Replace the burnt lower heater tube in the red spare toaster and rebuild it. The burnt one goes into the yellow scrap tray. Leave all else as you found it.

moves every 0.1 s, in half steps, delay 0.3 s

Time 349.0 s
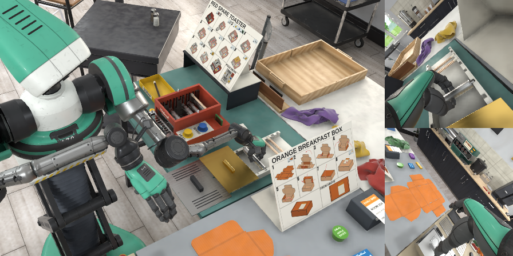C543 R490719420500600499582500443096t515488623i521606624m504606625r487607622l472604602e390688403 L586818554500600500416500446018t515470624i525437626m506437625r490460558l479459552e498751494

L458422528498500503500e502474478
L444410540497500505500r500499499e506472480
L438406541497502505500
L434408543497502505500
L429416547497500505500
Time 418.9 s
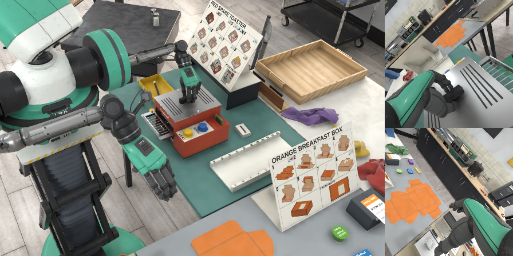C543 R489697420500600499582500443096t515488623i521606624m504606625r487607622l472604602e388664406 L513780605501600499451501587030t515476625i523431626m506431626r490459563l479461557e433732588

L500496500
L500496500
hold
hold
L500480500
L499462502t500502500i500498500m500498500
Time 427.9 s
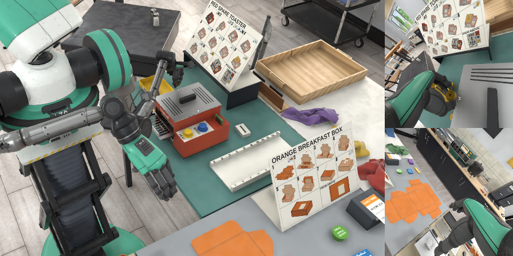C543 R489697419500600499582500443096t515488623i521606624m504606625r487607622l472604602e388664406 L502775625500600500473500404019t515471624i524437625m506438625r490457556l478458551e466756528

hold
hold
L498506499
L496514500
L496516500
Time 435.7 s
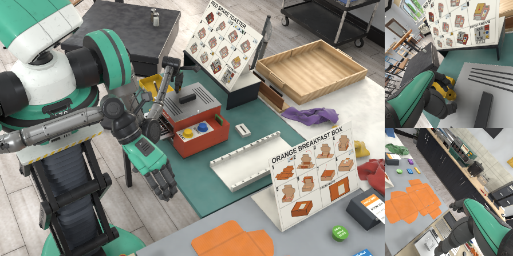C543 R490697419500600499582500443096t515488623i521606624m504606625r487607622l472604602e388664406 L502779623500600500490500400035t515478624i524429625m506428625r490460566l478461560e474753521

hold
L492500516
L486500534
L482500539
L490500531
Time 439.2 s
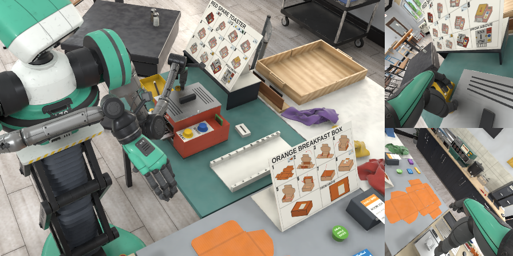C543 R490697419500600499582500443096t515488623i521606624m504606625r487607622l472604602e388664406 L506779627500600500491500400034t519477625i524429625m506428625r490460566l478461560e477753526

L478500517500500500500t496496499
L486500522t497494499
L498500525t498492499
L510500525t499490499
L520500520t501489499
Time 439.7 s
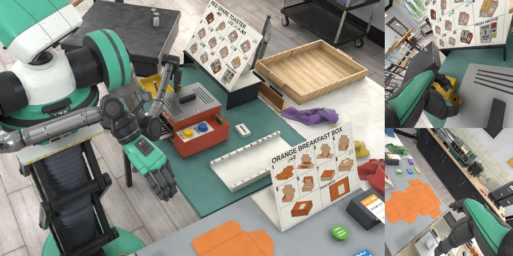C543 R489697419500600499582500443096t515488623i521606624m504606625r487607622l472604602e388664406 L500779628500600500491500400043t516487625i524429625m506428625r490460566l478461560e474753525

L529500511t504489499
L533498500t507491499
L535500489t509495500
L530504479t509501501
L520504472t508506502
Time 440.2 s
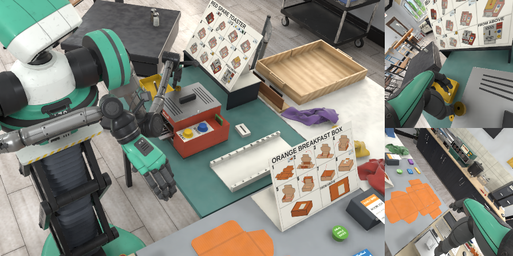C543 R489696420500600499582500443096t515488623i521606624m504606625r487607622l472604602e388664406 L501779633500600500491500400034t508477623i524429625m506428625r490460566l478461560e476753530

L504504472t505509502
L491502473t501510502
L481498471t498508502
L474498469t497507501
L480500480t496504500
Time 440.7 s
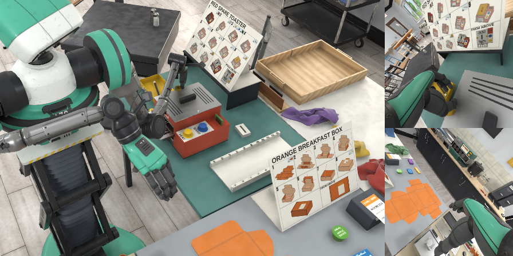C543 R490697419500600499582500443096t515488623i521606624m504606625r487607622l472604602e388664406 L507780629500600500491500400028t520472623i524429625m506428625r490460566l478461560e477753527

L491500492t496500500
Lt497498499
hold
hold
L490500515t500499500
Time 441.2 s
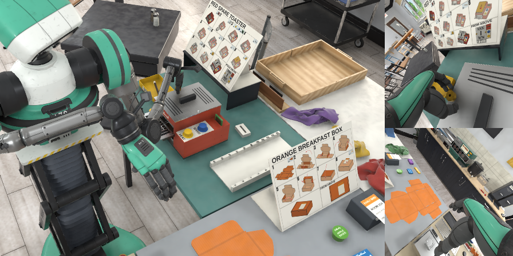C543 R489697419500600499582500443096t515488623i521606624m504606625r487607622l472604602e388664406 L502780623500600500491500400037t517480625i524429625m506428625r490460566l478461560e474753521

L482500531
L482500536
L488498530
L497498527t501493499
L510500525t502492499
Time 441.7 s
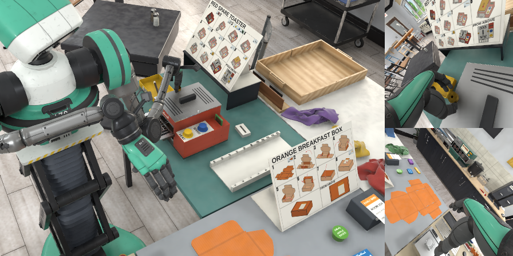C543 R489697419500600499582500443096t515488623i521606624m504606625r487607622l472604602e388664406 L501780626500600500491500400037t515480624i524429625m506428625r490460566l478461560e474753524

L521500518t503491499
L529500511t505491499
L535498501t508492500
L537500490
L528504478t509502502
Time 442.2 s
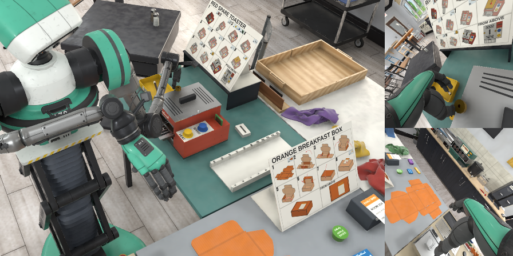C543 R489696419500600499582500443096t515488623i521606624m504606625r487607622l472604602e388664406 L500780632499600500491500400037t510480624i524429625m506428625r490460566l478461560e475753529

L518504471t506507502
L503502473t503508502
L491500477t500508501
L479498484t497505500
L473498490t495503500
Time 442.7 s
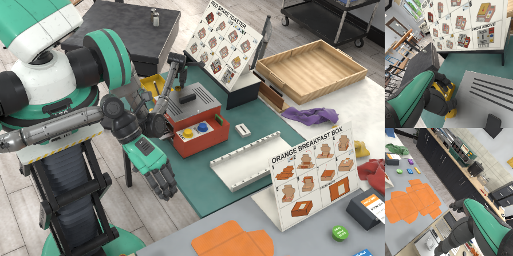C543 R490697420500600499582500443096t515488623i521606624m504606625r487607622l472604602e388664406 L507780630500600500491500400027t520470624i524429625m506428625r490460566l478461560e477753528

L471500501
L469500511t492501499
L474500519t492498499
L481498526t492494499
L496498528t495491499
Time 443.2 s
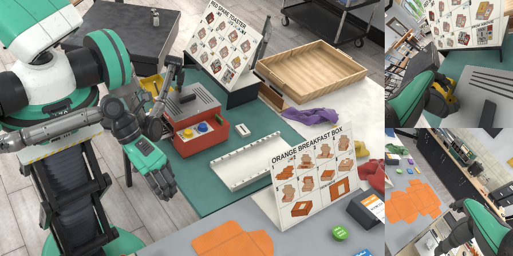C543 R490697419500600499582500443096t515488623i521606624m504606625r487607622l472604602e388664406 L503780626500600500491500400038t521481625i524429625m506428625r490460566l478461560e475753524

L509500527t498490499
L521500518t501493499
L528500508t504494500
L530500498
L531500489t506501501
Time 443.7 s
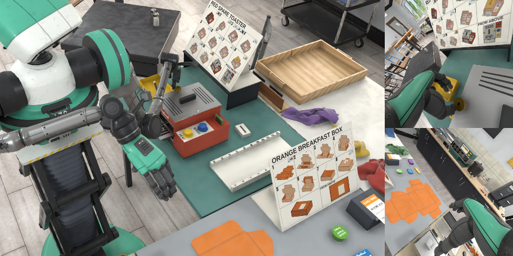C543 R489696420500600499582500443096t515488623i521606624m504606625r487607622l472604602e388664406 L500780631500600500491500400036t509479624i524429625m506428625r490460566l478461560e475754529

L525502480t506505501
L519504474t507509502
L504504472t506512502
L491504473t504514503
L478502479t500514502
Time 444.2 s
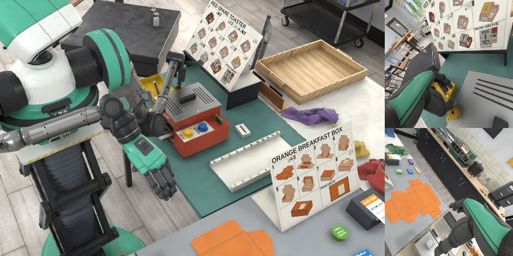C543 R489696420500600499582500443096t515488623i521606624m504606625r487607622l472604602e388664406 L506779632500600500491500400024t512467622i524429625m506428625r490460566l478461560e477753529

L470500488t497510501
L469498499t496505500e482506498
L472500511t496501500e483506508
L479500518t497498500
L488500523t497495500
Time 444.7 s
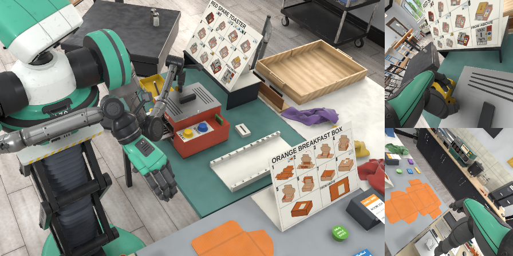C543 R489697419500600499582500443096t515488623i521606624m504606625r487607622l472604602e388664406 L504780626500600500491500400040t520483625i524429625m506428625r490460566l478461560e475753524

L498500525t498493500
L508500524t499491499
L520500517t502489499
L529500511t505489499
L535498501t508490499
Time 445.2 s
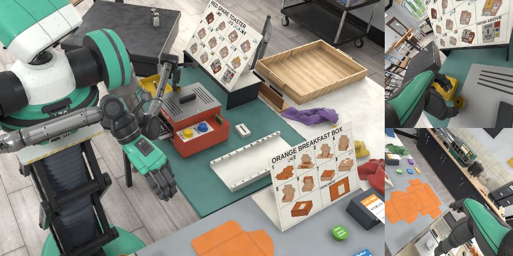C543 R489697419500600499582500443096t515488623i521606624m504606625r487607622l472604602e388664406 L499780630500600500491500400043t512487625i524429625m506428625r490460566l478461560e473754528

L537500490t510493500
L530502479t510500501
L519504474t508506502
L504502472t505509502
L491500473t501508501
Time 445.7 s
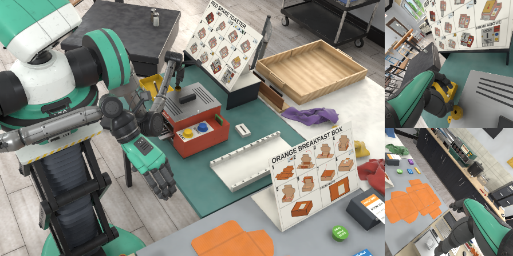C543 R489696420500600499582500443096t515488623i521606624m504606625r487607622l472604602e388664406 L504779633500600500491500400025t512469622i524429625m506428625r490460566l478461560e476753530

L478498472t499507501
L473500471t497505501
L480500480
Lt496500500
Lt497498499
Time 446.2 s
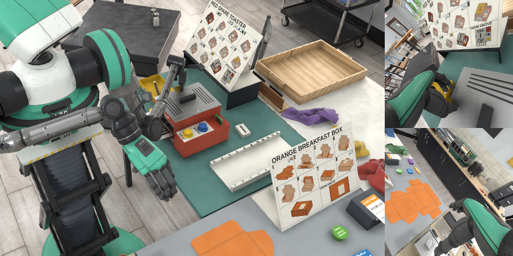C543 R489697419500600499582500443096t515488623i521606624m504606625r487607622l472604602e388664406 L505780626500600500491500400034t521477624i524429625m506428625r490460566l478461560e475753524

hold
hold
L490498515
L482500531
L480500535
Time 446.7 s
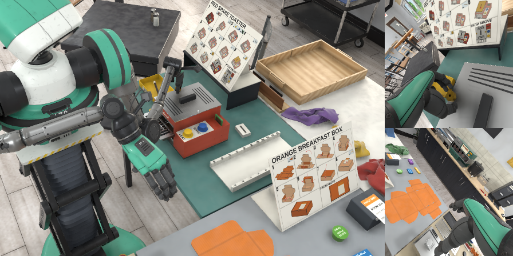C543 R489697419500600499582500443096t515488623i521606624m504606625r487607622l472604602e388664406 L502780623500600500491500400035t515478624i524429625m506428625r490460566l478461560e473753521

L487500532t500497500
L499498528t500493500
L510500525t502491499
L520500517t504490499
L529500511t506490499
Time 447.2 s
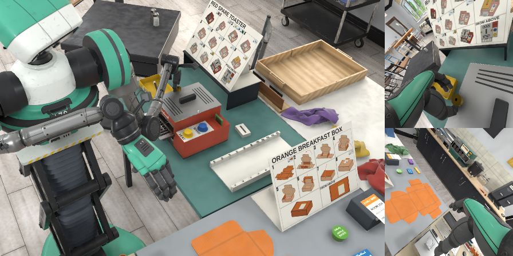C543 R489697419500600499582500443096t515488623i521606624m504606625r487607622l472604602e388664406 L499780629500600500491500400041t514484625i524429625m506428625r490460566l478461560e473754526

L533498500t508492500
L535500489t509497500
L527502479t509503501
L517502473t506507502
L503500473t502508502
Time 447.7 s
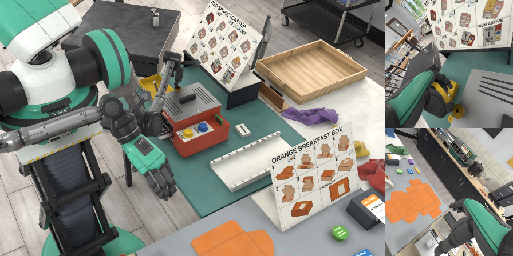C543 R489696420500600499582500443096t515488623i521606624m504606625r487607622l472604602e388664406 L503779633500600500491500400027t511470623i524429625m506428625r490460566l478461560e475753531

L491500477t499507501
L481500485t496504500
L474500493t495502500
L470500502t493501500
L469498511t493499499
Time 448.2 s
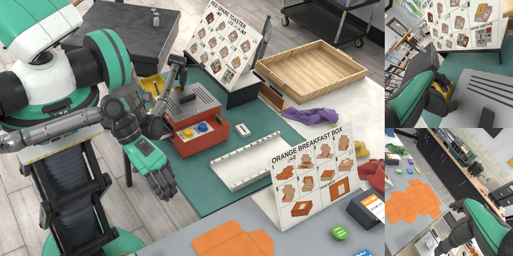C543 R489697419500600499582500443096t515488623i521606624m504606625r487607622l472604602e388664406 L506780627500600500491500400033t520476625i524429625m506428625r490460566l478461560e476753526

L474498519t492496499
L481498526t493492499
L496500528t496490499
L509500527t499490499
L520500517t501494499
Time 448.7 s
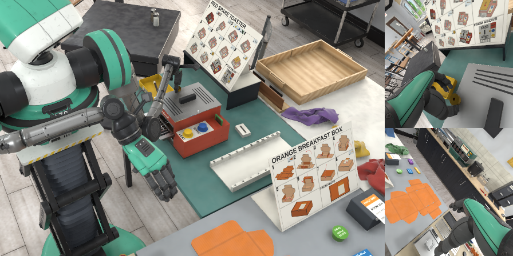C543 R490697419500600499582500443096t515488623i521606624m504606625r487607622l472604602e388664406 L500780627500600500491500400041t515485625i524429625m506428625r490460566l478461560e473754525

L527498510t504496499
L530500498t505499500
L531500489t506502501
L525502480t506505502
L516502475t507509503
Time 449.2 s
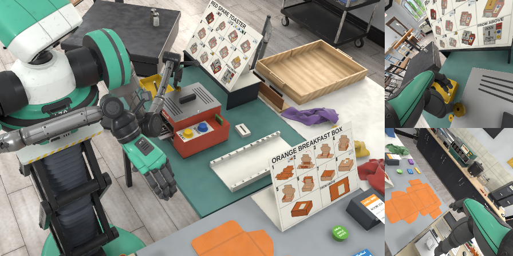C543 R489696420500600499582500443096t515488623i521606624m504606625r487607622l472604602e388664406 L502780633500600500491500400029t508472623i524429625m506428625r490460566l478461560e475753530

L504504472t505512503
L491500473t502513502
L477498469t499510501
L470498469
L480500480t497500500
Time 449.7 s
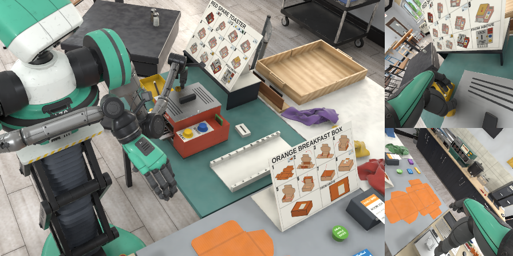C543 R490697420500600499582500443096t515488623i521606624m504606625r487607622l472604602e388664406 L507780629500600500491500400030t518473624i524429625m506428625r490460566l478461560e476753527

L493500493t497496499
hold
hold
hold
L498500499t500496500i500504500m500504500
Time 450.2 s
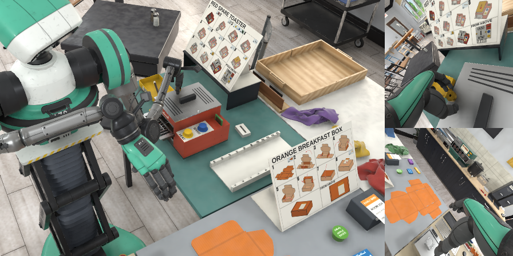C543 R489696419500600499582500443096t515488623i521606624m504606625r487607622l472604602e388664406 L502780623500600500491500400037t516481625i524429625m506428625r490460566l478461560e473753521

L497500498
Lt500496500i500504500m500504500
Lt500496500i500504500m500504500
L499500502i500504500m500504500
Lt500496500i500502500m500504500
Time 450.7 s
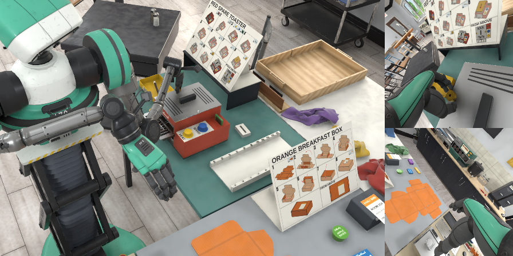C543 R489697419500600499582500443096t515488623i521606624m504606625r487607622l472604602e388664406 L502780623500600500491500400029t515476624i524432625m506431625r490460566l478461560e473753521

L500500500t500499500i500499500m500505500
Li500501500m501500500
Lt500493498i499505499m500502499r500500499l501500499
Lt501488497i499507499m500505498r500500497l501500497
Lt500490498i499505499
Lt501489497i499506498r500500497l501500497
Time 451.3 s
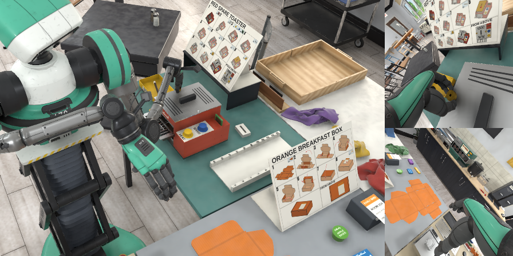C543 R489697419500600499582500443096t515488623i521606624m504606625r487607622l472604602e388664406 L502780623500600500491500400023t515472624i524434626m507435626r490460566l478461560e473753521

Lm500505498r500500497l501500498
L500500500500518500500t501489497r500500497l500500498
L500500500500548500500r500500497l500500498
L498500499500574500500t501489497r500500497l500500498
L498500499498584499500l500499498
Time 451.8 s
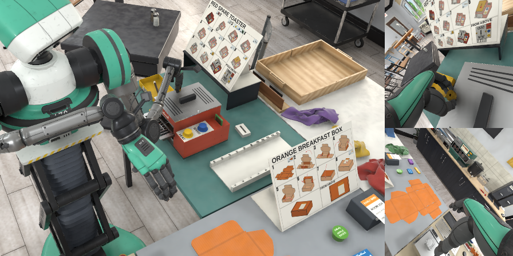C543 R489697419500600499582500443096t515488623i521606624m504606625r487607622l472604602e388664406 L502780623500600500490500400020t515471624i523435625m506436625r490460562l479461556e473753521

L498500499498584499500t500488496i499507498m500506497r500499498l500499498
L500500500499584497500t500487496i499508498m500507497l500499498
L498500499499584497500t499486496i499509498r499499498
L498500499498586499500i499508498r499499499l500499499
L498500499498586499500
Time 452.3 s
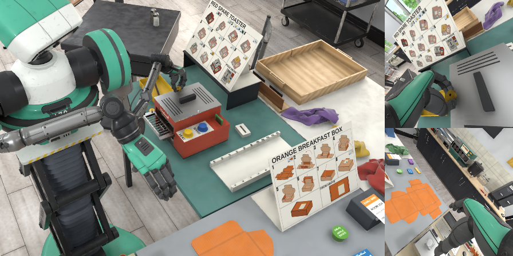C543 R489696420500600499582500443096t515488623i521606624m504606625r487607622l472604602e388664406 L502780623499600500433499426020t517470624i523435625m506436625r491460558l479460552e459758531

L498500499498584499500m500508497r500498499
L497500501499584497500e479482577
L497500501498584499500t494487496
L497500501498584499500
L497498501500586500500
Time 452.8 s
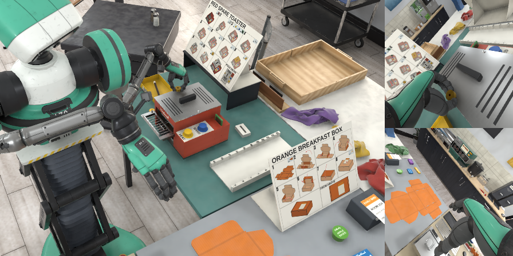C543 R489697419500600499582500443096t515488623i521606624m504606625r487607622l472604602e388664406 L502780623499600500401500490019t520469624i523436625m506436625r490458556l478459551e446757549

L497498501500574500500t490488496
L500500500500482500500e501508484
hold
L498498496
Lt500487496i499507498
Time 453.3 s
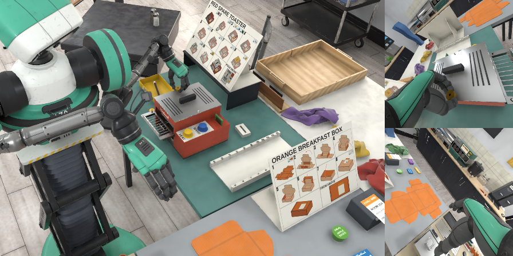C543 R490697420500600499582500443096t515488623i521606624m504606625r487607622l472604602e388664406 L503780624500600501415500553019t518469624i524435625m505436625r490457556l478459551e444750568

hold
Lt501491498i499504499m500506498
Lt500497500i499501500m500502500
Lt499501500i499499500m500499500
Lt499501500i500499500m500498500
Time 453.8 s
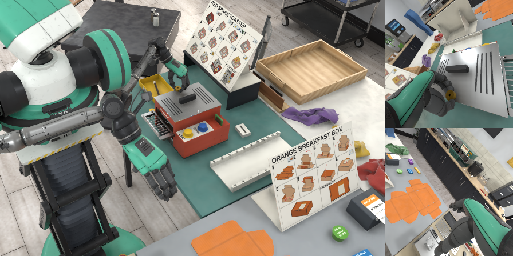C543 R490697420500600499582500443096t515488623i521606624m504606625r487607622l472604602e388664406 L502780623500600501405500532019t513470623i525436625m506435625r490457556l478459551e444752563

Lt499502500i500498500m500498500
Lt500502500i500498500m500498500
Lt500503500i500497500m500497500
hold
L500500500t501502500r500501502l500501501
Lt502502500i499499500r500501504l501503503
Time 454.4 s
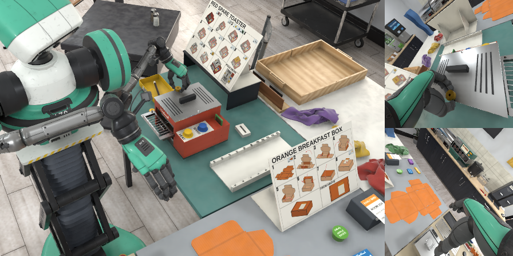C543 R489697420500600499582500443096t515488623i521606624m504606625r487607622l472604602e388664406 L502780623500600501405500532025t512473624i524433626m506432626r490457556l478459551e444752563

Ll500502505
Lr500501506
Lm501500500r500501505l500500502
Lr500501505l501500502
Lr500500502
Lt501500501r500500502l500500502
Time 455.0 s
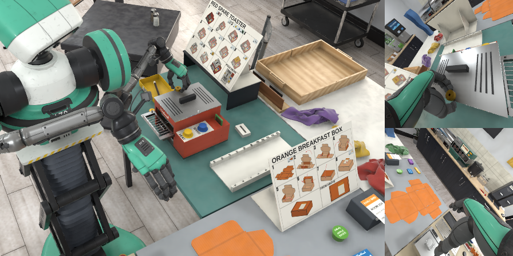C543 R489697420500600499582500443096t515488623i521606624m504606625r487607622l472604602e388664406 L502780623500600501405500532031t514476624i524430626m506430626r490459561l478461556e444752563

L500488500r500500501l500500502
L500470500t501501500
L497462501t500503500i500497500m500498500
L494472501
L492484502i500498500
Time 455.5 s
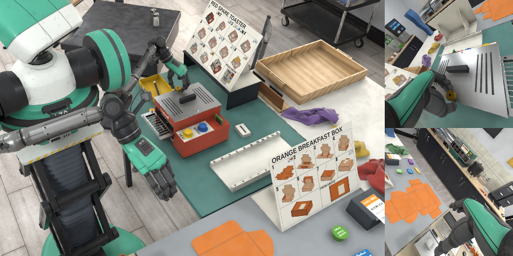C543 R489697420500600499582500443096t515488623i521606624m504606625r487607622l472604602e388664406 L502779623500600501405500532031t515476625i524430626m507430626r490460566l478461559e444752563

L488490504498498499500
L470492509497494501500
L446494518499490502500
L440502519500490500500
L453510515500492500500
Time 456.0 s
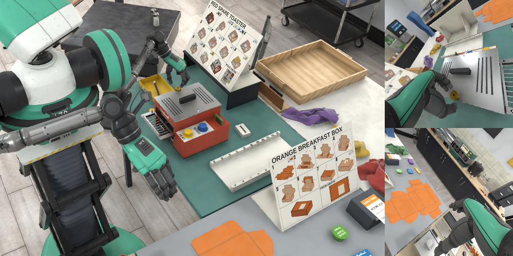C543 R489697419500600499582500443096t515488623i521606624m504606625r487607622l472604602e388664406 L500773624501600500405501531036t515479625i524428626m507428626r490460566l479461559e443751565

L467528510500494500500
L472548511500494500500e492506483
L467570510499494502500e492508479
L463586510500492500500e490506479
L459594512500492500500e486504481
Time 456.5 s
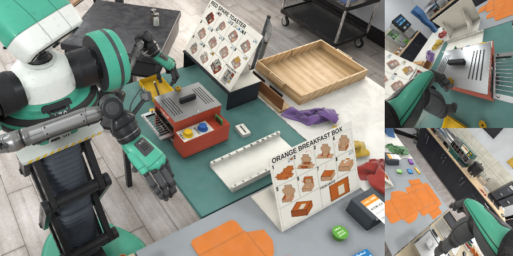C543 R489696419500600499582500443096t515488623i521606624m504606625r487607622l472604602e388664406 L489776628500600500403500524036t515479625i524428626m507428626r490460566l479461559e438751563

L456596512500492500500e498504485
L458594514502492501500e504504490
L460594510502492501500e503502495
L465582511502494501500
L471566508500494500500
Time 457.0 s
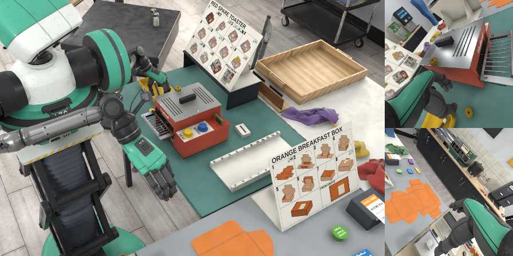C543 R489696419500600499582500443096t515488623i521606624m504606625r487607622l472604602e388664406 L479799631500600499402500518036t515479625i524428626m507428626r490460566l479461559e436753559

L481542507
hold
L499502502502500501500
hold
hold
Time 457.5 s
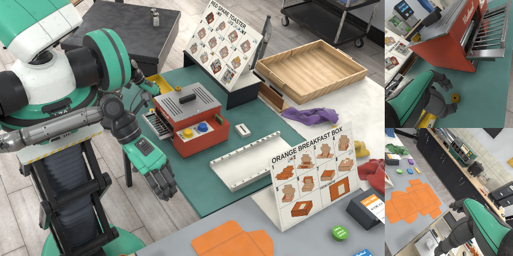C543 R489697420500600499582500443096t515488623i521606624m504606625r487607622l472604602e388664406 L472816633500600499401500514036t515479625i524428626m507428626r490460566l479461559e436752560

L500512500
L499526502
L499532502
L499528502503500499500t500498500i500501500m500501500
L498520499i500502500m500502500
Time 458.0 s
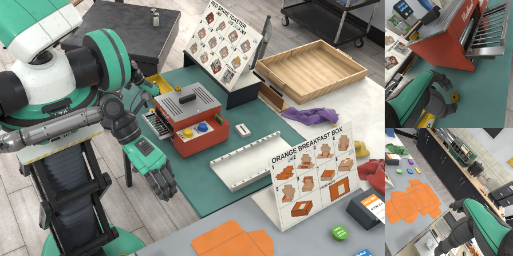C543 R489697419500600499582500443096t515488623i521606624m504606625r487607622l472604602e388664406 L472817633500600499401500514036t515479625i524428626m507428626r490460566l479461559e436752560

L500512500
L500506500
hold
hold
Lt500496500i500503500m500503500
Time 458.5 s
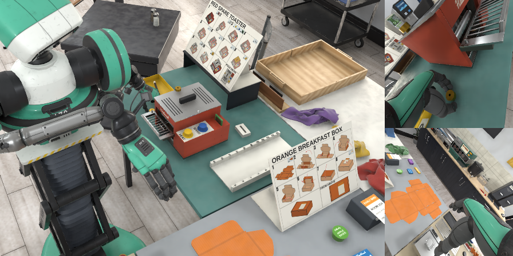C543 R489697419500600499582500443096t515488623i521606624m504606625r487607622l472604602e388664406 L472823633500600500401500514032t515477625i524429626m507430626r490460566l479461559e437752561

Lt500494500i500505500m500506500
Li500506500
Lt500495500i500506500m500506500
Lt500499500i500506500m500501500
Lt500495499i500502500m500502499
Lt501489497i499503499m499504498r500500498l500500499
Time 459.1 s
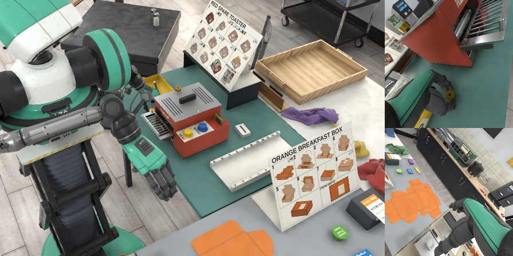C543 R489697419500600499582500443096t515488623i521606624m504606625r487607622l472604602e388664406 L472823633500600500401500514023t515473625i524435626m507435626r490460566l479461559e437752561

Lt502485496i499504498m499506497r500500497l501500497
Lt501489497
Lt501489497i499506498m500507498r500500497l501499497
Lr500500497
Lr500500497l500500498
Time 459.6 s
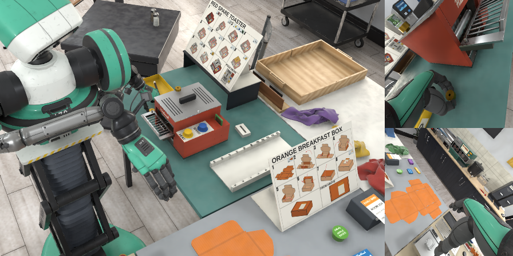C543 R489697420500600499582500443096t515488623i521606624m504606625r487607622l472604602e388664406 L472823633500600500401500514020t515471624i524436626m506435625r490460564l479461557e437752561

Lr500500497l500500498
hold
L500488500r500499497l500499498
L501468498
L507442493500496500500e501510477
